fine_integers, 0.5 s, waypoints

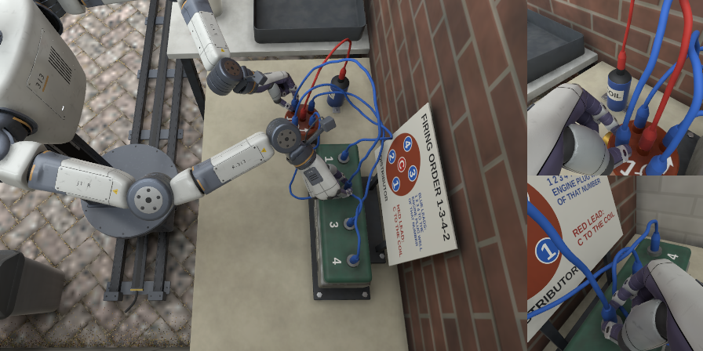R 843 -238 165, 65 14 -75, 22 -98 1, 3, tips 13 35 124, 17 60 125, 7 45 62, -10 43 56, -22 41 51. L 715 13 149, 53 -36 -77, -56 -83 0, 3, tips 17 -34 124, 17 -60 126, 7 -45 63, -10 -43 56, -22 -42 51. Base. Camera 666 -543 1031, -3 36 -93, 100 0 -3
84323,-23754,16544,-28581,-3163,-10798,321,1331,3453,12397,1684,6007,12546,663,4539,6234,-1024,4291,5608,-2181,4146,5117,71520,1320,14914,26555,-8185,9596,320,1711,-3399,12423,1691,-5971,12563,660,-4467,6285,-1014,-4328,5568,-2195,-4155,5073,0,0,0

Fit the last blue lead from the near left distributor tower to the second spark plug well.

84568,-23866,14627,-28263,-2866,-10457,0,1777,6222,11220,2058,3254,11273,663,4458,6285,-1061,4248,5554,-2107,4056,5195,71577,1051,13147,26704,-8282,9545,0,2028,-6181,11224,2067,-3149,11242,660,-4472,6282,-1027,-4356,5547,-2156,-4155,5074,1,-6,-3
